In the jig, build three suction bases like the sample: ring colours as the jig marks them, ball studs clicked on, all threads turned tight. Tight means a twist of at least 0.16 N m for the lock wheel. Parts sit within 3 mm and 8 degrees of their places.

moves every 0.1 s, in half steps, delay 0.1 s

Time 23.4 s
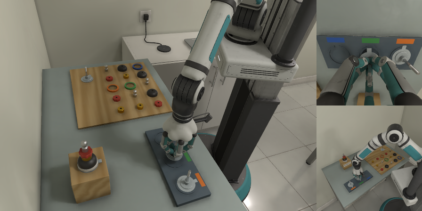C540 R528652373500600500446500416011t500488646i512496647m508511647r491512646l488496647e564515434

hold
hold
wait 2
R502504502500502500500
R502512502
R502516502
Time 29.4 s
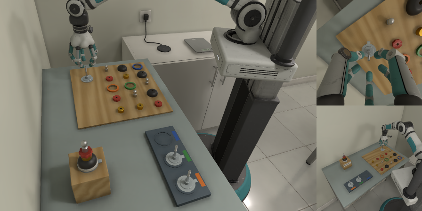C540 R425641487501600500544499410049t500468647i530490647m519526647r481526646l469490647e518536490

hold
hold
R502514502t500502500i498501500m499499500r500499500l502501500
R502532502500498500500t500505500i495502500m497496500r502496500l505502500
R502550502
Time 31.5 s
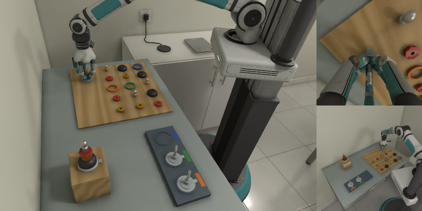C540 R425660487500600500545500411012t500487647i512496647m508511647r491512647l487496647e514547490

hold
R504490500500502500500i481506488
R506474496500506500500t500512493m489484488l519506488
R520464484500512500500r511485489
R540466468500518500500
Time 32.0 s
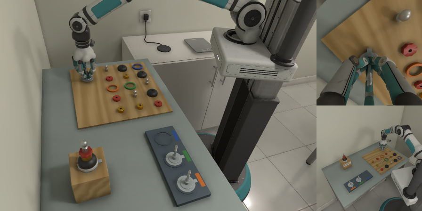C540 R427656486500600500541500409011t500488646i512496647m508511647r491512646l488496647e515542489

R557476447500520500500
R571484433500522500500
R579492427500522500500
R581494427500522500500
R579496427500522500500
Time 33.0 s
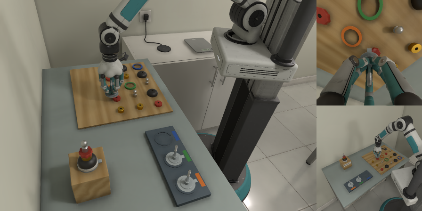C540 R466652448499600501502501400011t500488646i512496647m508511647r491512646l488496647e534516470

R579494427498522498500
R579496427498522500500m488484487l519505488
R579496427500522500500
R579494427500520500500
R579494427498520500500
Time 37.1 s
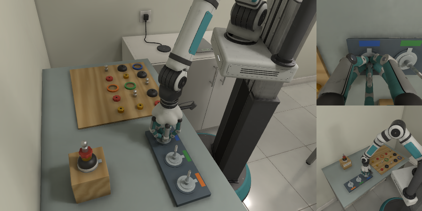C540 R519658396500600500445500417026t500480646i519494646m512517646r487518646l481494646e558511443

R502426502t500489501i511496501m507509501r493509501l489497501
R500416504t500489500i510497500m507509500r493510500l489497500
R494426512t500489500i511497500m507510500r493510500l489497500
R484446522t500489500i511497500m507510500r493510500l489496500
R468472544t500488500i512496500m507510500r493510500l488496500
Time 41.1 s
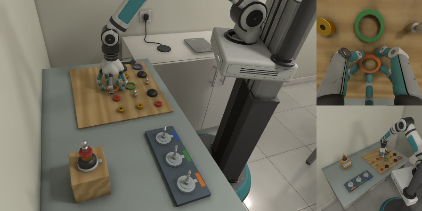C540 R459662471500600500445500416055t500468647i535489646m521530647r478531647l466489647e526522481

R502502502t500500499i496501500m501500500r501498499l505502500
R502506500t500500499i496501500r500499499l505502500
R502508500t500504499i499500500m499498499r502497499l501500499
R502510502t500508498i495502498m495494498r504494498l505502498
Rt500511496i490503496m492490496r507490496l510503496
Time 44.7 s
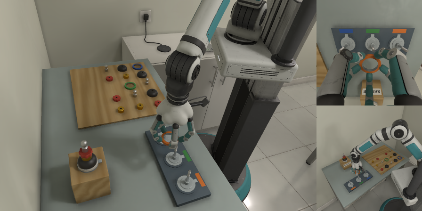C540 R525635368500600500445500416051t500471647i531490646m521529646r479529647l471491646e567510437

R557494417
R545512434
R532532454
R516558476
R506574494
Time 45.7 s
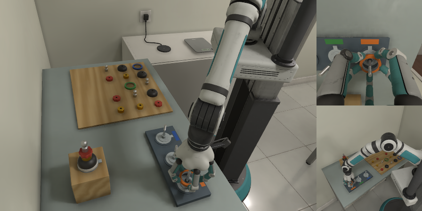C540 R537654350500600500445500416051t500471647i531490646m521529647r480530647l471491646e568526422

hold
R502498502
Ri488505495m490489495r509489495
hold
R502504502
R502510502
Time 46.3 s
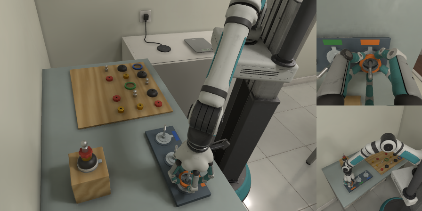C540 R537655350500600500445500416051t500471647i531491646m521529647r480529647l471491646e568527422

R502516502
R502516502
R502514502
R500510502
R500506502
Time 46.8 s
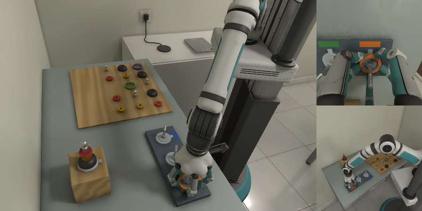C540 R537659350500600500445500416051t500471647i531491646m521529647r480529647l471491646e568529421

R500504502
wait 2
Rt500505498i494502498m495494498r505494498l505501498
R502500504t500501500i499500500m500499500r500499500l501500500
Rt500499500i501500500m500501500r500501500l499500500
R502498504i501500500m500501500r500501500
Rt500499500m500501500r500501500l499500500
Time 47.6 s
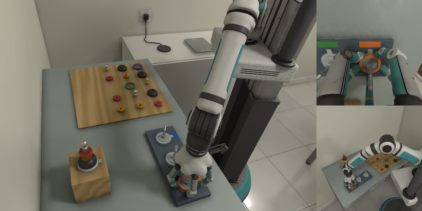C540 R537659350500600500445500416055t500469647i533490646m522531647r478531647l469491646e568529421

R502500502t500499500i501500500m501501500r499501500
Rt500495500i505498500m503504500r497504500l495498500
R500494502t500488499i508497500m506507499r494507499l492497500
R500474502t500487499i511496500m508511499r492511499l489496500
R500448502t500487499i512496500m508510499r492510499l488496500
R502418502t500491500i509496500m505506500r495506500
R502404504t500495500i505498500m501502500r498502500
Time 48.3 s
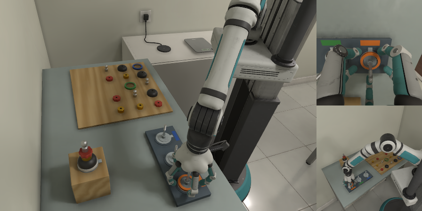C540 R537652350500600500445500416082t500454646i545486646m530541646r470541646l457486647e569523424

R498410510i501499500m499499500r501499500
R492430520i499500500r501498500
R480458544m498498500r502498500
R471482572
R461496592m499498500
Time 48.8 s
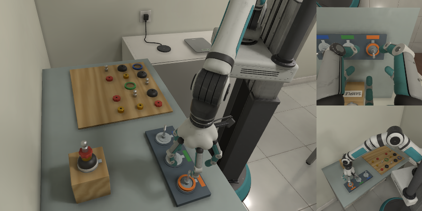C540 R534634357500600500445500416084t500451647i547485646m530541646r471541646l454485646e570512434

R457504600
R455508602
R455508604
R455506604
R455506604
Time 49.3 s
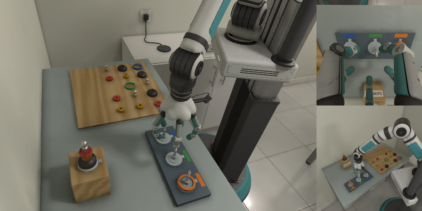C540 R522636383500600500445500416083t500451647i547485646m529540646r471540646l454485646e565504447

R455506604
R455506602
R457506602
R457506604
R457508604
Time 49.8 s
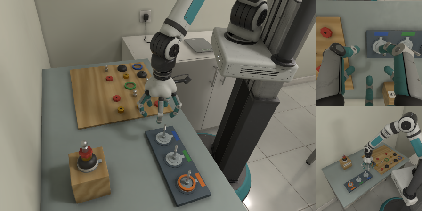C540 R510638411501600499446500416083t500451647i547485646m529540646r471540646l454485646e560500459

R455508604
R455506602
R455506602
R457506604502502502500
R457506604
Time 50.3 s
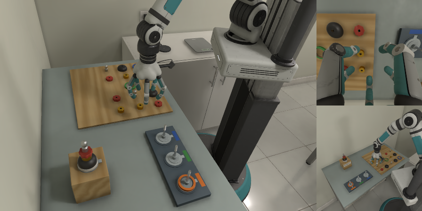C540 R497641439501600499445500416083t500451647i547485646m529540646r471540646l454485646e553499470

R457506602
R457508602
R455508602
R457510600
R465520588
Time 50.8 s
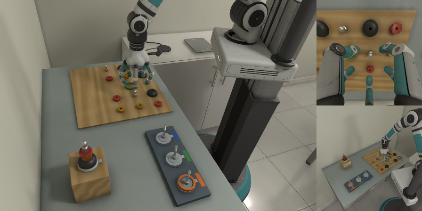C540 R485643466500600500445500417083t500451647i547485646m529540646r471540646l454485646e546501482

R473532568
R484542540
R494544516
R500534504
R502518502
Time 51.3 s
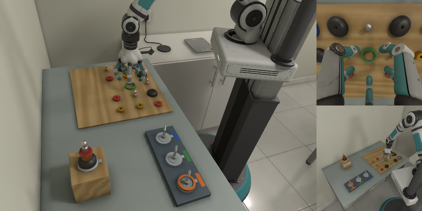C540 R479653478500600500445500417083t500451647i547485646m529540646r471540646l454485646e538508485

R502506502
hold
hold
R502512500t500502500i499501500m499499500r501499500l502500500
R502524502t500505500i496502500m497496500r502496500l505501500
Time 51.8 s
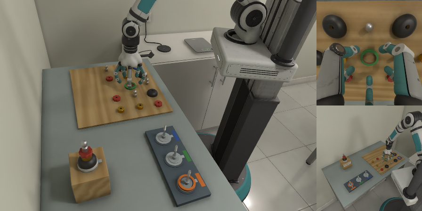C540 R479655479500600500445500417083t500451647i547485646m529540646r471540646l454485646e537509485

R502528502
R502524502t500505500i495501500r502496500l505501500
R504516502t500505500i495501500m497496500r503496500l505502500
R504508502t500505500i495501500
R502502502t500505500i496502500m497496500r503497500l504502500
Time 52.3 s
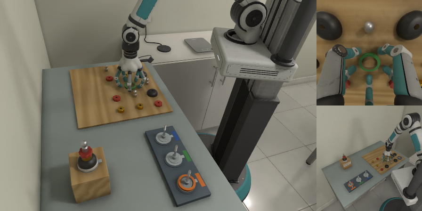C540 R479662479500600500445500417070t500458647i541486646m526535646r474535646l460487646e533513485

Rt500505500i496502500m497497500r503497500l504501500
Rt500505500i496502500m497497500r503497500l505501500
Rt500505500i496501500m497497500r502496500l504501500
Rt500505500i496501500m498496500r502496500l504501500
Rt500505500i496501500m498496500r502496500l504502500
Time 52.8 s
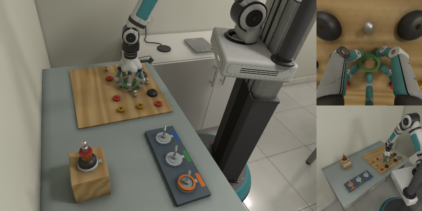C540 R479662479500600500445500417057t500466647i536489646m522530646r478531646l466489646e533513485

R502502502t500505500i496501500m498496500r503497500l504502500
R502504502t500499500i496501500m500501500r503497500l504502500
R502506502t500501500i499500500m500499500r501500500l501500500
R502508500t500505498i495501498m497495498r503496498l505501498
Rt500509497i491503497m494491497r505492497l509503497
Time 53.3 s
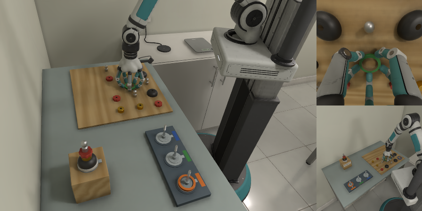C540 R479662479500600500445500417053t500468647i533489646m521529646r480528646l469490646e533513485

R504508502t500511496i488504495m492489495r507490495l512504495
Rr507490496
hold
R502504500t500509497l510503496
R502490500
R502470500
R504442502
R506426498
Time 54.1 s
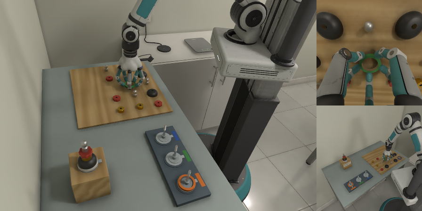C540 R479656478500600500445500417051t500469646i532490646m521528646r480528646l470490646e537509485

R512434480
R522452456
R533470432
R541480414
R547486406
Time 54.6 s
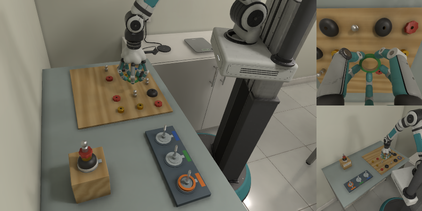C540 R486645464500600501445500417051t500469646i532490646m521528646r480528646l470490646e547501479

R547488406
R547488406
R547486406
R547486406
R547488406
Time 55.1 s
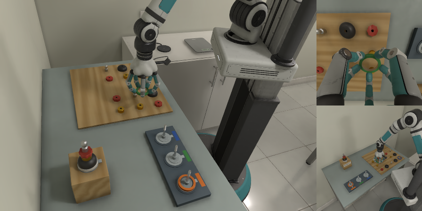C540 R498642438500600501445501417051t500469646i532490646m521528646r480528646l470490646e554499468

R545488404
R545486404
R547486406
R547488406
R547488406
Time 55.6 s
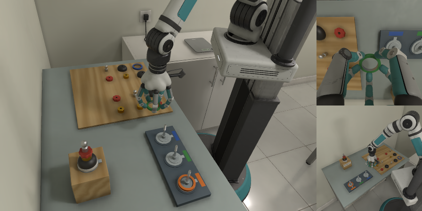C540 R510639412499600501445500417051t500469646i532490646m521528646r480528646l470490646e561500457

R547488406
R547488406
R547486406
R545488406
R543494412
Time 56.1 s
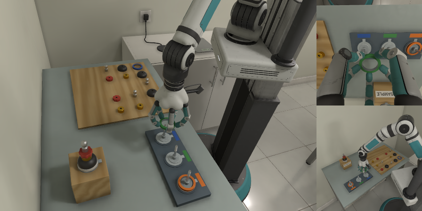C540 R522636385499600501445500417051t500469646i532490646m521528646r480528646l470490646e566504446

R535510428
R525528448
R514552474
R506568492
R502564500
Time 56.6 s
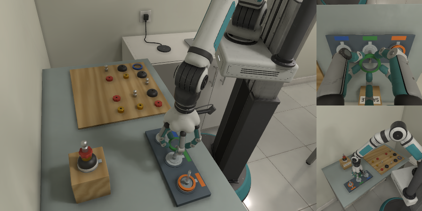C540 R528646373500600501445501417051t500469646i532490646m521528646r480528646l470490646e565512436

R502548502
R502530504
R502516502
R502506502
Ri489503496m493490496r508492496
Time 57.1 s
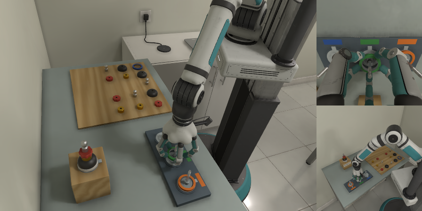C540 R528654373500600500445500417051t500469646i532490646m521528646r480528646l470490646e563517433

hold
hold
R500504502
R500512504
R502516504
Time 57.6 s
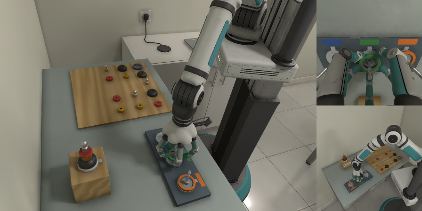C540 R528656373500600500445500417051t500469646i532490646m521528646r480528646l470491646e563517432

R502516502
R502514502
R502510502
R502506502
R502504502
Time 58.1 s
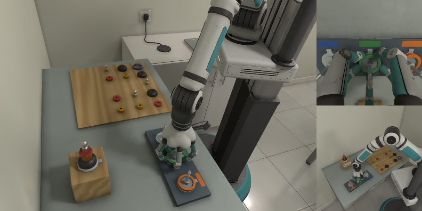C540 R528660373500600500445500417051t500469646i532490646m521528646r480528646l470491646e562520431

R502502502r506491496
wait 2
Rt500505498i494502498m496495498r504495498l505502498
R500500502t500501500i499500500m500499500r501500500l501500500
Rt500499500i501500500m500501500r500501500l499500500
R502498502t500499500m501501500r500501500
Rt500499500i501500500r500501500l499500500
R502500502t500499500i501499500m501501500r499501500
Rt500495500i505498500m503504500r497504500l495498500
R502494504t500489500i510496500m506508500r494508500l489496500
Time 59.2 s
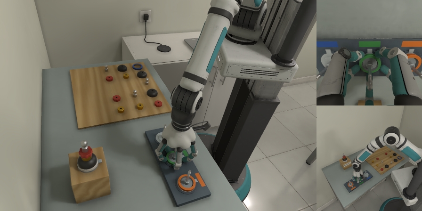C540 R528660373500600500445500417055t500467647i534489646m522530646r479530646l469490646e562520431

R502474504t500487500i515495500m509513500r492510500l484494500
R500448502t500488500r493510500
R500422502i506498500m503505500r496505500l493498500
R500408502i501500500r499501500
R500414510m498498500
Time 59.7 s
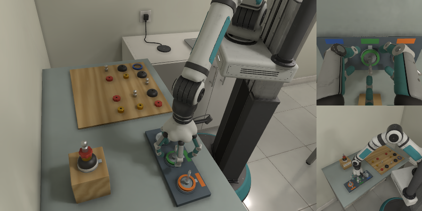C540 R528647373500600500445500417084t500451647i548484646m530542646r471541646l453485646e566511437

R496436524
R487464552i499500500
R479484576
R473498596
R471506604
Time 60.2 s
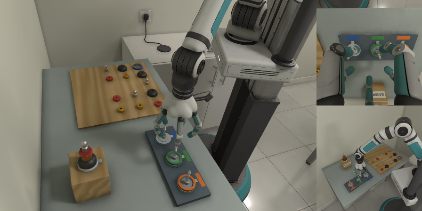C540 R524636386500600500445500417082t500451647i547485646m529540646r471540646l453485646e567502448

R471508608
R471508608
R471508608
R471508608
R471506608
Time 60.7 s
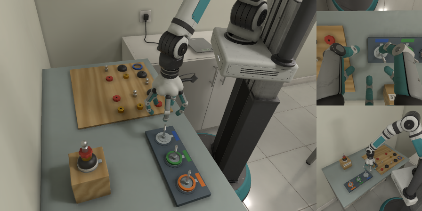C540 R516638414500600500445500417082t500451647i547485646m529540646r471540646l453485646e563497461

R473508608
R471508606
R471508606
R471508608
R471508608
